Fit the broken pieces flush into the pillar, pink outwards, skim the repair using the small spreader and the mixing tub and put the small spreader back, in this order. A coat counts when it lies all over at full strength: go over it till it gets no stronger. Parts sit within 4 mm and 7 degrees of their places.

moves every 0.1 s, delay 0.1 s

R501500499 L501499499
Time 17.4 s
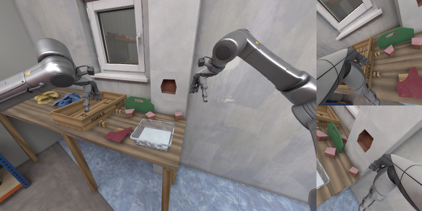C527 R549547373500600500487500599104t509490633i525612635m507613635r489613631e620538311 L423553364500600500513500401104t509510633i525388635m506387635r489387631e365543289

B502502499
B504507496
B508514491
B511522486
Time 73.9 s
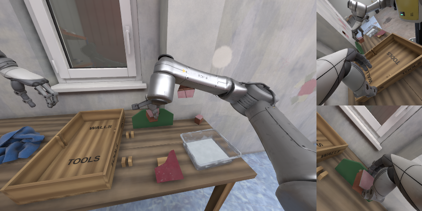C527 R494566363507595531475472593044t514520634i525579635m507580635r489547560e583537332 L378547349500600500401500490056t513485634i525413636m507413635r489457571e358517267

R510495500508515508500t502536489e500480496
R511495500507515509500t502536489e499475494
R511495500507515509500t502536489e498473493
R511494501507515510500t502536489e496474493
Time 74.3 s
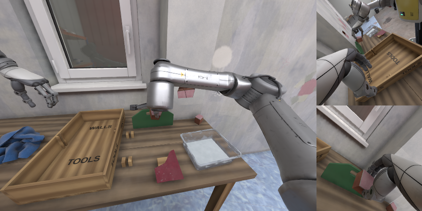C527 R498565364503591540501460591044t514520634i525579635m507580635r489547560e583529331 L378547349500600500401500490056t513485634i525413636m507413635r489457571e358517267

R511494501507515510500t502536489e494477494
R511495501506515510500t502536489e493477494
R511495500506514511500t502536489e493477493
R511495500506514511500t502536489e493478493
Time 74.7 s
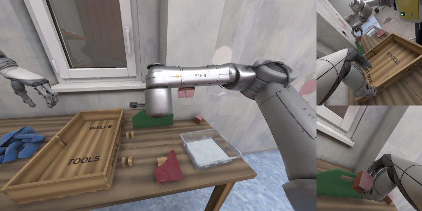C527 R502563365500587549527453584044t514520634i525579635m507580635r489547560e581519328 L378547349500600500401500490056t513485634i525413636m507413635r489457571e358517267

R511495501506514511500t502536489e492480493
R511495501506514512500t502536489e491481493
R511495501506514513500t502536489e492482493
R511494501506513513500t502536489e492482492
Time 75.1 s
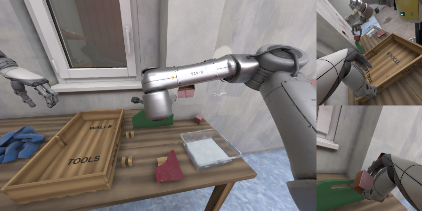C527 R506561366496581558551452571044t514520634i525579635m507580635r489547560e578509324 L378547349500600500401500490056t513485634i525413636m507413635r489457571e358517267

R511495501505513513500t502536489e492483492
R511495500505512513500t502536489e492483492
R511495500505512514500t502536489e492484492
R511495501505512514500t501536489e493484491
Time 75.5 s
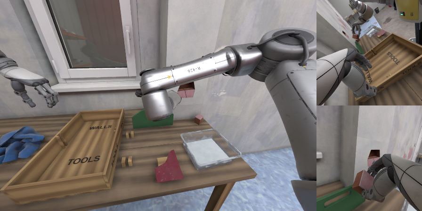C527 R510559367491575566572459556044t514520634i525579635m507580635r489547560e575502321 L378547349500600500401500490056t513485634i525413636m507413635r489457571e358517267

R511495501504512514500t501536489e494485490
R511495501504511515500t501536489e495485489
R511495501504511515500t501536489e496485489
R511495501504511515500t501536489e496485489
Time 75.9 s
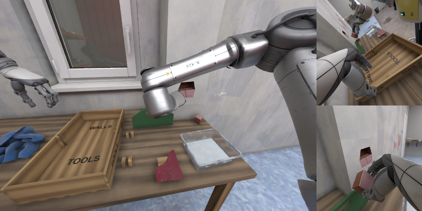C527 R514557368487568573588473540044t514520634i525579635m507580635r489547560e573494316 L378547349500600500401500490056t513485634i525413636m507413635r489457571e358517267

R511495501504510516500t501536489e501491493
R511495501504510516500t501536489e508500498
R511495501504510516500t501536489e511506501
R511496501503509516500t501536489e514507502
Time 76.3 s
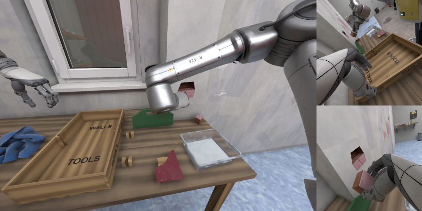C527 R518555369484560579597493525044t514520634i525579635m507580635r489547560e574490313 L378547349500600500401500490056t513485634i525413636m507413635r489457571e358517267

R511496501503508517500t501536489e516507501
R511496501503508517500t501536489
R511495501503508517500t501536489
R511495501503508517500t501536489
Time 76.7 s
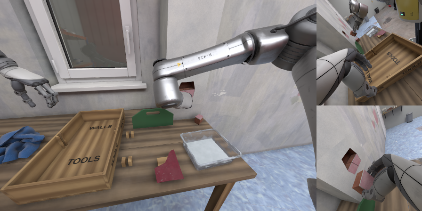C527 R522554370481551584598517512044t514520634i525579635m507580635r489547560e581493312 L378547349500600500401500490056t513485634i525413636m507413635r489457571e358517267

R511496501503507518500t501536489
R511496501503506518500t501536489
R511495501503506518500t500536489
R511496502502505518500t500536489
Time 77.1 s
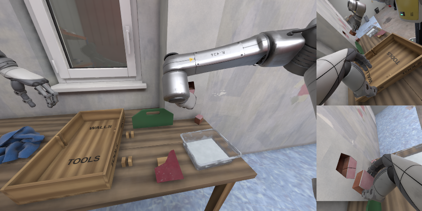C527 R527552371477541588591542504044t514520634i525579635m507580635r489547560e589496311 L378547349500600500401500490056t513485634i525413636m507413635r489457571e358517267

R511496502502505518500t500536489
R512496501502505518500t500536489
R511496501502504519500t500536489
R511496501502504519500t500536489
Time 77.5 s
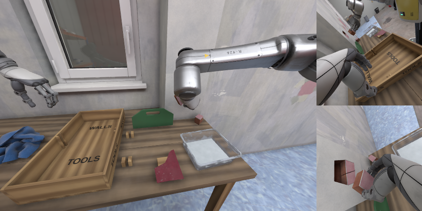C527 R531550373474532591577564499044t514520634i525579635m507580635r489547560e599500308 L378547349500600500401500490056t513485634i525413636m507413635r489457571e358517267

R511496501502503519500t500536489
R510495502502502519500t500536489
R511496502501502519500t500536489
R511496502501502519500t500535489
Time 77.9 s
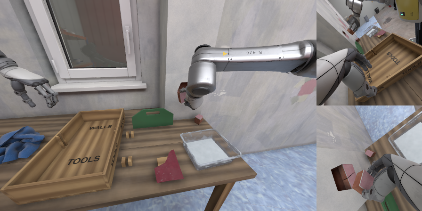C527 R535548374471521593555583498044t514520634i525579635m507580635r489547560e610505303 L378547349500600500401500490056t513485634i525413636m507413635r489457571e358517267

R511496501501502519500t500535489
R511495501501501519500t500535489
R510496502501500519500t500535489
R510496504501500518500t499535489
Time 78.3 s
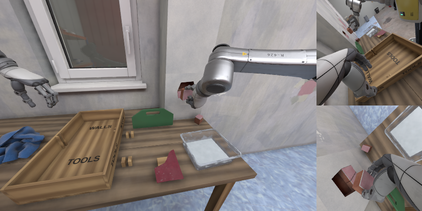C527 R539546375469511595529596499044t514520634i525579635m507580635r489547560e620510297 L378547349500600500401500490056t513485634i525413636m507413635r489457571e358517267

R508496507501499517500t499535489
R505497515501499513500t499535489
R502498523501500508500t499535490
R498499525501500504500t499535490e493502511
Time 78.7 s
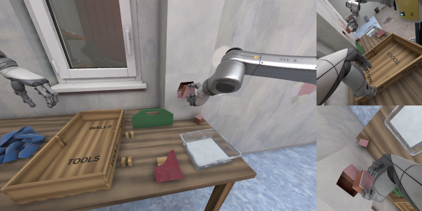C527 R542545380468503595508600500044t514520634i525579635m507580635r489547560e626515292 L378547349500600500401500490056t513485634i525413636m507413635r489457571e358517267

R497499521t499535489e492500511
R498498511t499535489
Rt499535489
Rt499535489
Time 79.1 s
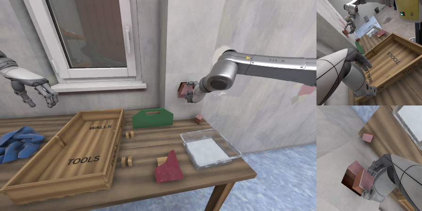C528 R541545388468501595506600500044t514520634i525579635m507580635r489547560e624516295 L378547349500600500401500490056t513485634i525413636m507413635r489457571e358517267

Rt499535489
Rt499535489
Rt499535489
R500499499t499535489
Rt499535489
Rt498535489
Rt498535489
Rt498535489
Rt498535489
R500498500t498535489
R499498503500500501500t498535489
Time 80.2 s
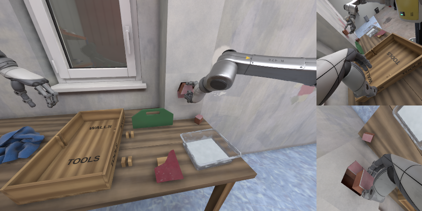C527 R541545388468501595506600501044t514520634i525579635m507580635r489547560e624516295 L378547349500600500401500490056t513485634i525413636m507413635r489457571e358517267

R499498506t498535489
R499498507t498535489
R499498507t498535489
R499499508t498535489
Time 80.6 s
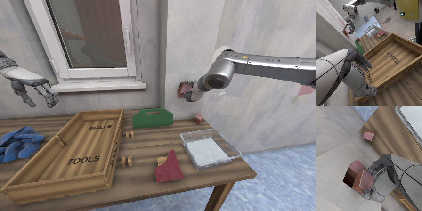C527 R540545391468501595505600500044t514520634i525580635m507580635r489547560e623516297 L378547349500600500401500490056t513485634i525413636m507413635r489457571e358517267

R498499509t498535489
R497499510t498535489
R498499508500500501500t498535489
R499498503t498535489
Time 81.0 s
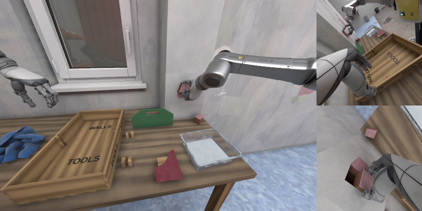C527 R539545395467501595505600500044t514520634i525579635m507580635r489547560e621516299 L378547349500600500401500490056t513485634i525413636m507413635r489457571e358517267

R500498499t497535489
Rt497535489
Rt497535489
Rt497535489m500482494
Rt497527493i499485497m500487496
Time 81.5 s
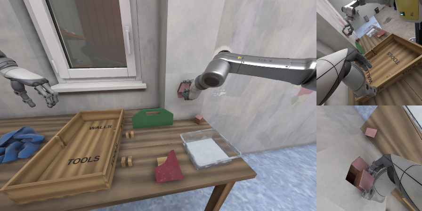C527 R539545396467501595504600500044t514520634i525579635m507580635r489547560e620517300 L378547349500600500401500490056t513485634i525413636m507413635r489457571e358517267

Rt499509499i500495499m500495499
Rt500499500i500501500m499500500
Rm499500500
Ri499501500m500501500
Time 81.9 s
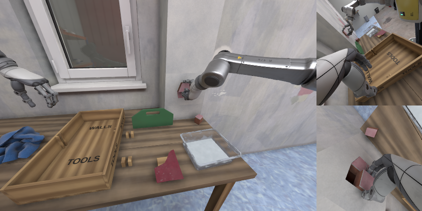C527 R539545396467501595504600500047t513518634i526581635m507582635r489547560e621517300 L378547349500600500401500490056t513485634i525413636m507413635r489457571e358517267

Rt500499500
Rt500498500i500502500m500502500
Rt499494500i500505500m500505500r500498503
Rt499497500i500506500m500506500r500497507
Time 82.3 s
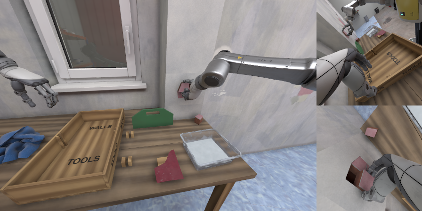C527 R539545396467501595504600500050t513517634i525583635m507583635r489547560e621517300 L378547349500600500401500490056t513485634i525413636m507413635r489457571e358517267

Rt500499500m500505500r500497507
R501500497i501500500m500501500r500499507
R502500488i500498500m500498500
R503498480t500501500i500498500m500497500r500500503
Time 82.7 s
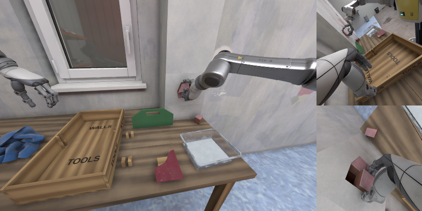C527 R539545395467501595504600500058t513515634i526588635m507589635r489544569e621517300 L378547349500600500401500490056t513485634i525413636m507413635r489457571e358517267

R502492483502505500500
R499487491503511501500
R496483497503513501500e482486511
R495482500503513501500e481485511
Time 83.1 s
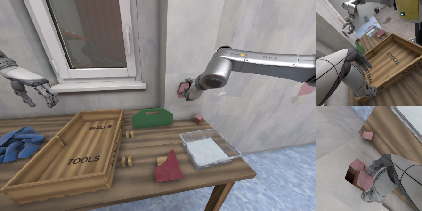C527 R539541390477498597503600503055t513515634i525586635m507586635r489544571e621515298 L378547349500600500401500490056t513485634i525413636m507413635r489457571e358517267

R497488504502508500500
R498495507501503500500
R500499510r500500501
R499500510
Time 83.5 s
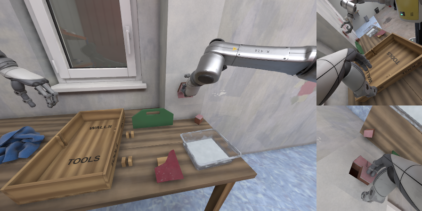C527 R538537392486496599504600505055t513515634i525586635m507586635r489544571e616511302 L378547349500600500401500490056t513485634i525413636m507413635r489457571e358517267

R498499509
R498499508
R499499505
R499499503
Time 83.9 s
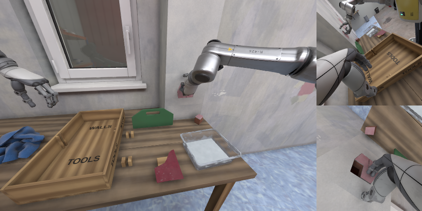C527 R538537396486496599504600505055t513515634i525586635m507586635r489544572e614511304 L378547349500600500401500490056t513485634i525413636m507413635r489457571e358517267

hold
hold
hold
R502499488t499496500i500504500m500504500
R504499474t499493500i500509500m500509500
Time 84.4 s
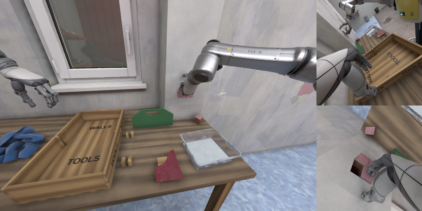C527 R537537397487496599504600504055t513515634i525586635m507586635r489544572e613511305 L378547349500600500401500490056t513485634i525413636m507413635r489457571e358517267

R509500460499500502500t499492500i500509500m500509500
R512501455495500504500i500505500m500505500e519498478
R515504467490500506500
R515507484486499508500
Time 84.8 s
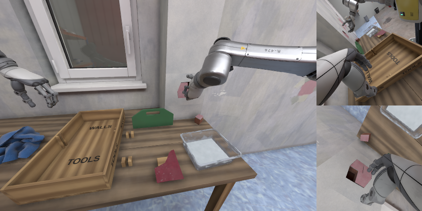C527 R540538382486498599501600502071t512508634i525595635m507595635r489544572e620511297 L378547349500600500401500490056t513485634i525413636m507413635r489457571e358517267

R515509496484499510500
R515509499484500511500
R515508499484501510500
R515507499484502510500
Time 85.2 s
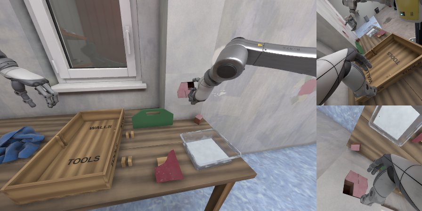C527 R546542378485517597487597481072t511507634i526595635m507595635r489544572e625514291 L378547349500600500401500490056t513485634i525413636m507413635r489457571e358517267

R514507500484502510500
R514509500484503509500
R514509500484504509500
R514508499484504509500
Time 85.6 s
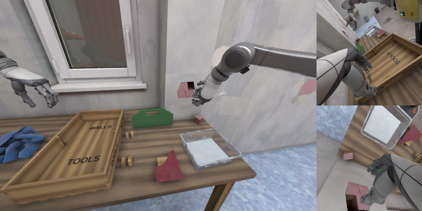C527 R552547378484538591472587459072t511507634i526595635m507595635r489544572e628517290 L378547349500600500401500490056t513485634i525413636m507413635r489457571e358517267

R514508499484504508500
R514508500485505508500
R514509500485506508500
R514509500484507507500
